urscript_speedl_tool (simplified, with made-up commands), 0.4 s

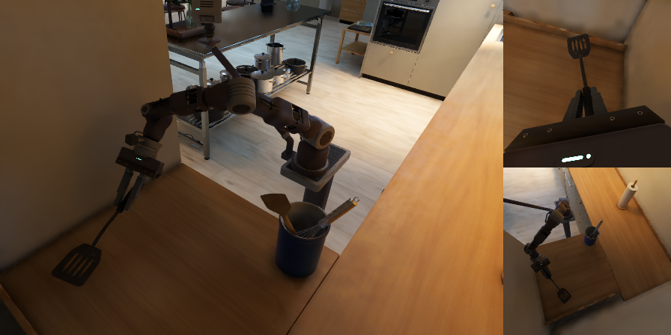R -318 626 608, -35 72 -60, -94 -26 24, 20. Camera 730, 3 62 78, 100 -5 0

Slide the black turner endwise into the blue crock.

speedl(in_tool([0.029, -0.029, -0.098, 0.08, -0.02, -0.46]), a=5)
rq_move(254)
